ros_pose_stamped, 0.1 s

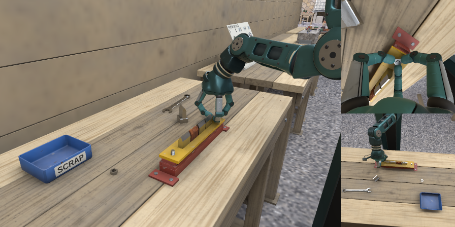R 267 -196 47, 0 -1 -100, -93 37 0, 15, tips 0 -16 135, 14 8 136, -13 7 136. Base. Camera 301 563 389, 13 -91 -40, -99 -15 1
pose: {position: {x: 0.2674, y: -0.1958, z: 0.0470}, orientation: {x: 0.559, y: -0.829, z: 0.003, w: 0.002}}
gripper: {position: 0.0147}
thumb: {thumb_x: 0.0000, thumb_y: -0.0165, thumb_z: 0.1352}
index: {index_x: 0.0136, index_y: 0.0079, index_z: 0.1357}
middle: {middle_x: -0.0127, middle_y: 0.0073, middle_z: 0.1358}
base: {forward: 0.0000, left: 0.0000, turn_left: 0.000}

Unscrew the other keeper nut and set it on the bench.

pose: {position: {x: 0.2684, y: -0.1961, z: 0.0470}, orientation: {x: 0.722, y: -0.692, z: 0.003, w: 0.001}}
gripper: {position: 0.0000}
thumb: {thumb_x: 0.0000, thumb_y: -0.0140, thumb_z: 0.1345}
index: {index_x: 0.0105, index_y: 0.0058, index_z: 0.1334}
middle: {middle_x: -0.0098, middle_y: 0.0054, middle_z: 0.1335}
base: {forward: 0.0001, left: 0.0000, turn_left: 0.000}
